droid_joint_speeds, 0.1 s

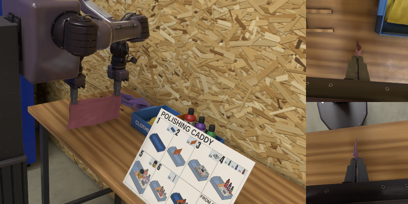R joints 87 -18 -107 100 -75 -5 28, 232 133 149, 0 -1 -100, 0 100 -1, 2. L joints 96 32 -117 103 -66 0 -20, 446 134 147, -1 0 -100, 0 -100 0, 2. Torso joints 878. Base. Camera -494 -1306 846, 58 72 -39, 80 -60 8

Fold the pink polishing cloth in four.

[0.00, -0.09, 0.02, -0.10, -0.02, 0.03, -0.01, 0.99, 0.02, 0.18, -0.05, 0.05, 0.02, -0.02, -0.14, 0.99, 0.000, 0.000, 0.000, 0.00]
